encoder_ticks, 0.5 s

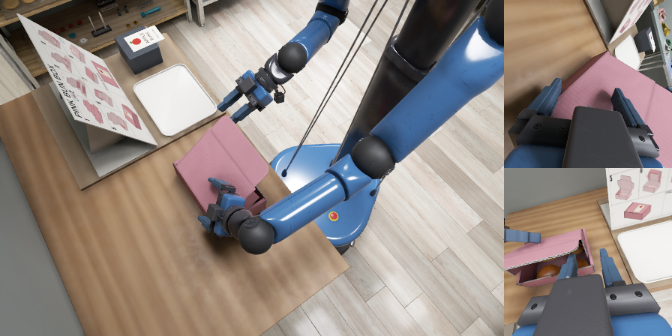R joints -28 -19 130 -32 -61 35, 471 -124 1074, 85 -7 -52, -8 -100 0, 43. L joints 0 29 64 52 -86 -39, 630 40 1009, 10 -78 -62, -66 -51 55, 94. Torso joints 801. Base. Camera 744 372 1866, -27 -36 -89, -83 56 2
1730,1834,3526,1687,1358,2446,43,2046,2382,2771,2635,1068,1602,94,801,0,0,2048

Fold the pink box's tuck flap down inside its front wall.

1619,2062,3585,1781,888,2334,55,2047,2382,2771,2634,1068,1601,94,801,0,0,2048
